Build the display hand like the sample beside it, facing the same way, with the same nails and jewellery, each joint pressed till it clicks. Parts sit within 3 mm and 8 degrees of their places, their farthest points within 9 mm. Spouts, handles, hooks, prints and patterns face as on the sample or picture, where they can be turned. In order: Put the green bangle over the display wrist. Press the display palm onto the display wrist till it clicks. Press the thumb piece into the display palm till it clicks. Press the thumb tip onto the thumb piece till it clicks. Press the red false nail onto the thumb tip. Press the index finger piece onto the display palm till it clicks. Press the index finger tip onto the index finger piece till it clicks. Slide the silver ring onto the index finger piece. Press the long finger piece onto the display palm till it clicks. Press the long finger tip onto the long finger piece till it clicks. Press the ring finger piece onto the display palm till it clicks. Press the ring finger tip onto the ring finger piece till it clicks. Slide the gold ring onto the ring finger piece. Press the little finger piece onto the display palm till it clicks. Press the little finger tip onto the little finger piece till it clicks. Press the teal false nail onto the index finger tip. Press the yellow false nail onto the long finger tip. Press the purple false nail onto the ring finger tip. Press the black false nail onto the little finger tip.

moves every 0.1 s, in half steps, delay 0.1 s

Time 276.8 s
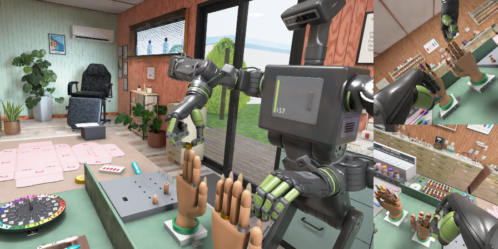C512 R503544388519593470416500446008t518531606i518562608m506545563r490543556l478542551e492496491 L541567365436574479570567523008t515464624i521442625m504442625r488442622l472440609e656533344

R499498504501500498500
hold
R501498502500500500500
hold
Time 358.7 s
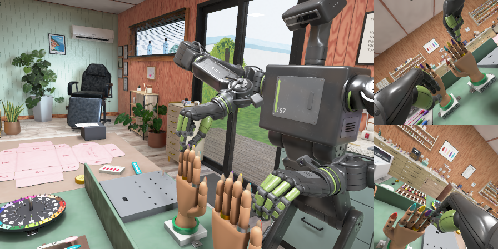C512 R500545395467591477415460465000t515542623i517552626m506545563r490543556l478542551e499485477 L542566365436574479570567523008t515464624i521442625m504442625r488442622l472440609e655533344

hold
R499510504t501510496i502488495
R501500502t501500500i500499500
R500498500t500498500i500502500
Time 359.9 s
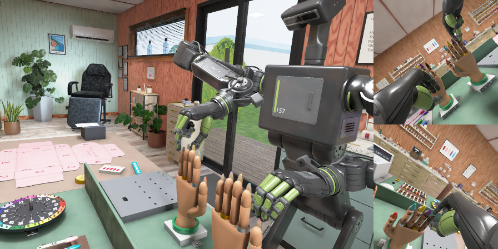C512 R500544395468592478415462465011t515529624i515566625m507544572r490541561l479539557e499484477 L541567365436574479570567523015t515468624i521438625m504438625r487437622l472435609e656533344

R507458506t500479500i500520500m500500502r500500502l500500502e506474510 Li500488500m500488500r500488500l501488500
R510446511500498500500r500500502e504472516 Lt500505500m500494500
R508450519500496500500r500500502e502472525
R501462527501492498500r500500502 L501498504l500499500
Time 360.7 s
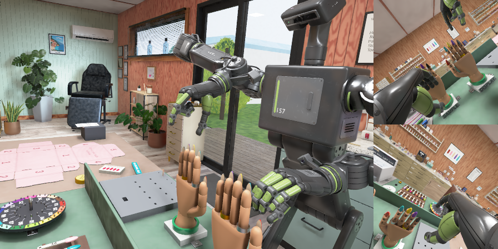C512 R500532403473594478418465454048t515504624i515589625m507544574r490540566l479539560e498477490 L543566366436574479570567523047t515484624i521423625m504422625r487422622l473420609e657533344

R479506556508474494500 L525488517
R481506557508474494500e496510592 L523488516
R481506555507476496500 L521490516
R479506555507476496500 L517492513
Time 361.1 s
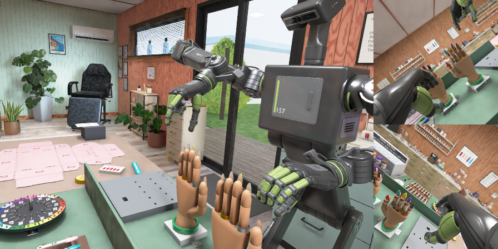C512 R496534414482596479427472438048t515504624i515589625m507544574r490540566l479539560e495480509 L548563369436574479570567523047t515484624i521423625m504422625r487422622l473420609e660530344

R479506555509474496500 L511494507
R479506555509474496500
R479506555509474496500
R480504553509476496500
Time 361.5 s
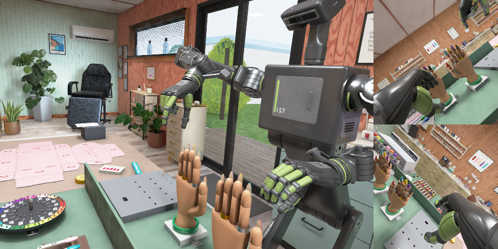C512 R491536426489598482439479423048t515504624i515589625m507544574r490540566l479539560e497484527 L550563370436574479570567523047t515484624i521423625m504422625r487422622l473420609e661529344

R481504549507478498500
R484504543507480498500
R490502530506486500500e513504528
R495500519504490501500e510498517
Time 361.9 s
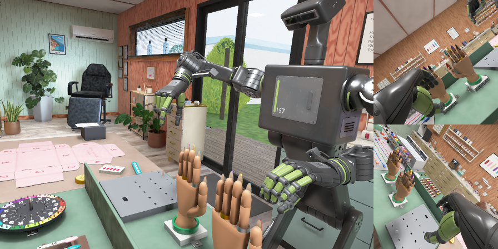C512 R487537436493599486452485414048t515504624i515589625m507544574r490540566l479539560e501488540 L550563370436574479570567523047t515484624i521423625m504422625r487422622l473420609e661529344

R500500508
hold
hold
R501498502
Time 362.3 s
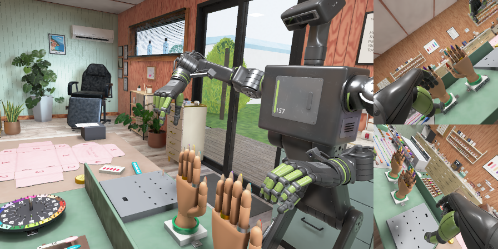C512 R487538437494599487454485412048t515504624i515589625m507544574r490540566l479539560e502488542 L550563370436574479570567523047t515484624i521423625m504422625r487422622l473420609e661529344

hold
hold
hold
hold
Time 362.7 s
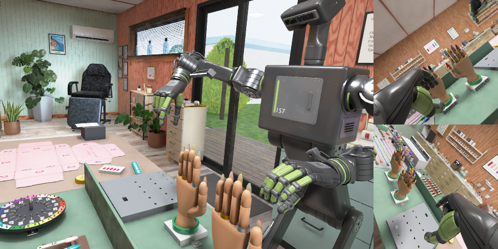C512 R487538437493599487454486412048t515504624i515589625m507544574r490540566l479539560e502488542 L550563370436574479570567523047t515484624i521423625m504422625r487422622l473420609e661529344

R502498501
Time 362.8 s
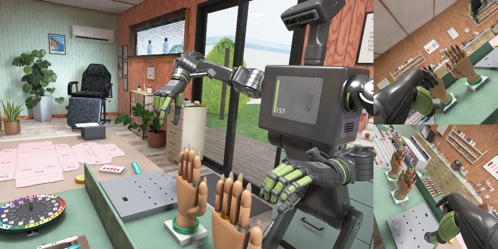C512 R487538437493599487454486412048t515504624i515589625m507544574r490540566l479539560e502488542 L550563370436574479570567523047t515484624i521423625m504422625r487422622l473420609e661529344

hold
hold
R502498501
done
